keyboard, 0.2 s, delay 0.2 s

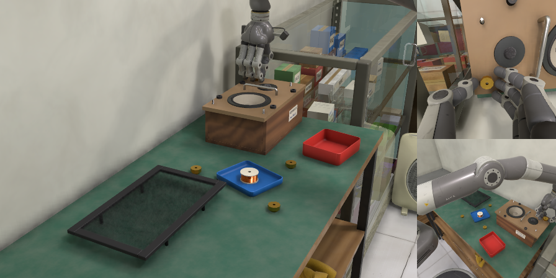R 158 536 1721, -2 100 -3, -60 -3 -80, 34, tips 0 -29 176, 30 24 177, 0 29 178, -30 24 177. Base. Camera 683, 0 41 91, 100 1 0

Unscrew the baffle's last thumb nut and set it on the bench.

> r2 e1 x1
